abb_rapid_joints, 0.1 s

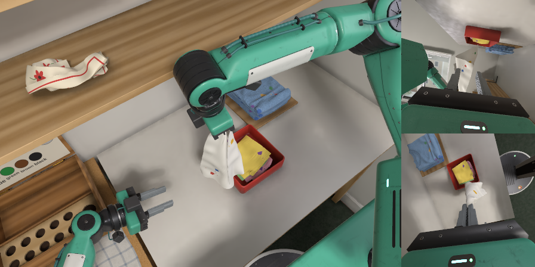R joints 132 3 -94 87 123 -103 0, 458 69 418, 12 -24 -96, -98 12 -15, 2. L joints 61 78 -68 114 156 -58 -85, 470 242 210, -5 -96 -26, 100 -5 0, 38. Torso joints 551. Base. Camera 134 279 938, 52 -26 -81, -53 -84 -7
T_ROB_R: MoveAbsJ [132.2,2.7,-94.2,87.0,123.2,-103.3,-0.5], vmax, fine, tool0;
T_ROB_R: g_MoveTo 2.2;
T_ROB_L: MoveAbsJ [61.0,77.8,-67.9,113.8,156.4,-58.2,-84.5], vmax, fine, tool0;
T_ROB_L: g_MoveTo 37.6;
Set_torso [550.6];
Set_base [0.0,0.0,0.0];

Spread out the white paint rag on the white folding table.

T_ROB_R: MoveAbsJ [131.5,3.1,-93.1,87.7,121.8,-103.2,-4.7], vmax, fine, tool0;
T_ROB_R: g_MoveTo 1.2;
T_ROB_L: MoveAbsJ [60.9,77.5,-67.7,114.5,156.3,-57.4,-84.3], vmax, fine, tool0;
